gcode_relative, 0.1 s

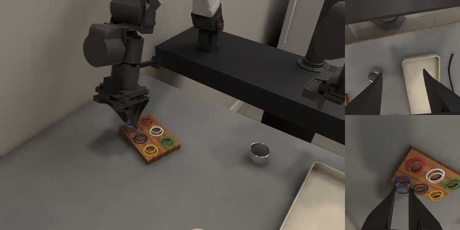R 455 -250 42, 34 5 -94, -14 99 0, 24. L 268 134 141, 4 -1 -100, 4 100 -1, 75. Camera 790 143 480, -60 -48 -64, -63 78 1

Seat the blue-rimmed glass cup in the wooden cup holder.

T1 G91 G1 X-1.0 Y-0.1 Z-6.3 A-0.1 B0.7 C0.0 S22.1
